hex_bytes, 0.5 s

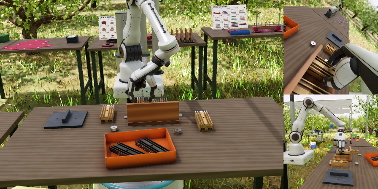R -24 580 1510, 0 100 0, -100 0 0, 50, tips 21 30 177, 34 101 178, 9 101 177, -14 61 79, -31 59 72. Base. Camera 667, -2 34 94, 100 5 0

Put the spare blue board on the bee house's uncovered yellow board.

8007FC88E8008008009FD7F36D483780E89A81D7FE899829800800800800800800800800800
